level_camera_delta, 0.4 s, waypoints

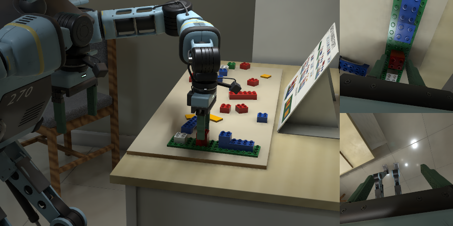R -210 464 1156, 0 100 0, -44 0 -90, 110. L 95 598 1398, 0 100 1, -28 1 -96, 46. Base. Camera 1436, 0 36 93, 100 0 0

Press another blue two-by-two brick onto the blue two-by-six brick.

R500500500 L528468527500499500500 B500500500
